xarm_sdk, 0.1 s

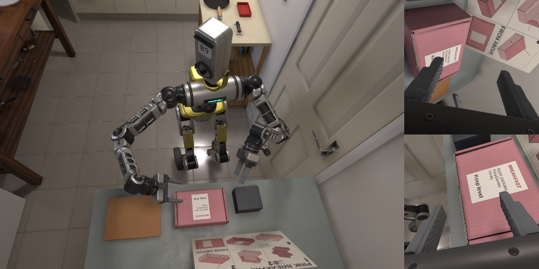R 511 -263 1020, 15 80 -59, 98 -18 0, 70. L 524 -8 1090, 60 -46 -65, 69 -10 72, 70. Base. Camera 802 -301 2018, -47 17 -86, 24 97 6
right.set_servo_cartesian([511.1, -263.2, 1020.1, 180.0, -54.0, 79.6])
right.set_gripper_position(538)
left.set_servo_cartesian([523.7, -8.0, 1089.7, 132.1, 15.3, 65.8])
left.set_gripper_position(542)
base.move(0.0, 0.0, 0.0)

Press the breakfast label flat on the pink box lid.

right.set_servo_cartesian([501.1, -295.7, 1035.4, 180.2, -54.0, 79.7])
left.set_servo_cartesian([523.9, -7.9, 1089.5, 132.1, 15.2, 65.9])
